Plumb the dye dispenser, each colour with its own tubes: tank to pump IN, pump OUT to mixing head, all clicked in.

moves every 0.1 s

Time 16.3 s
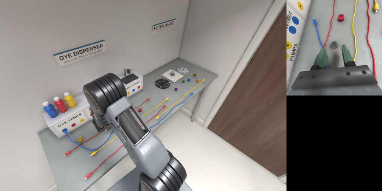C545 R465678374542564564584500445041e470568317

R515515526
R515520526
R509518516
R504511506
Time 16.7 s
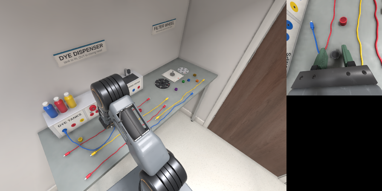C545 R470685382542565564584500445041e471574325

R501504502
R500500500
R500500500500500500479
hold
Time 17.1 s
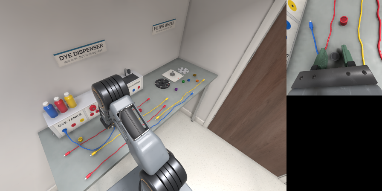C545 R470686383542565564584500445041e471575325

hold
hold
hold
hold
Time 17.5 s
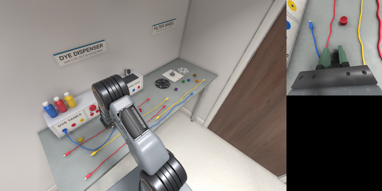C545 R470686383542565564584500445024e471575326

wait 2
R500486500
R501471501
R508458506
R518456515
